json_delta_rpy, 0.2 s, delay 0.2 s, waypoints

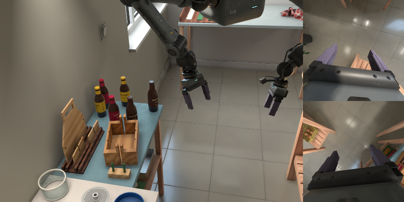R 277 -377 277, 36 12 -93, 15 -99 -7, 94. L 378 -33 172, 6 -35 -94, -81 53 -25, 94. Camera 1255 -1038 1074, -76 33 -56, 43 90 -6

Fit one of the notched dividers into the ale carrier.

{"right": {"position": {"x": -1.9, "y": -43.4, "z": -22.1}, "rotation": {"roll": -0.5, "pitch": -1.0, "yaw": -6.5}}, "left": {"position": {"x": 0.2, "y": -0.1, "z": 0.0}, "rotation": {"roll": 0.0, "pitch": 0.0, "yaw": 0.6}}}
